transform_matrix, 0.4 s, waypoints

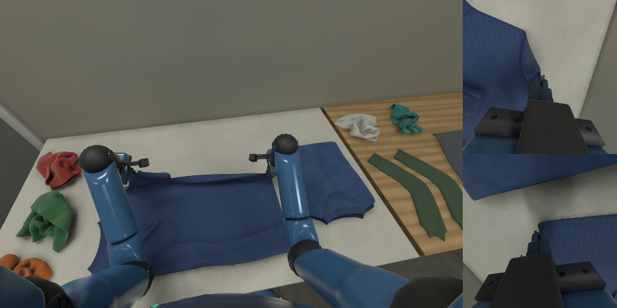R 556 -159 883, 18 3 -98, -97 -16 -19, 5. L 505 364 958, 39 9 -92, 92 -4 39, 4. Base. Head 0 52. Camera 106 0 1585, 62 0 -79, 0 -100 0
right matrix: 0.162 -0.970 0.182 0.556 -0.987 -0.158 0.035 -0.159 -0.005 -0.186 -0.983 0.883; gripper: 0.005
left matrix: 0.000 0.921 0.389 0.505 0.995 -0.039 0.091 0.364 0.099 0.387 -0.917 0.958; gripper: 0.004
base: 0.000 0.000 0.000
head: -0.002 0.907

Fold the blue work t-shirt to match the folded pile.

right matrix: 0.163 -0.945 0.284 0.539 -0.987 -0.155 0.051 -0.162 -0.004 -0.289 -0.957 0.886; gripper: 0.000
left matrix: -0.155 0.880 0.448 0.458 0.983 0.092 0.160 0.356 0.100 0.465 -0.880 0.967; gripper: 0.000
head: -0.010 0.910
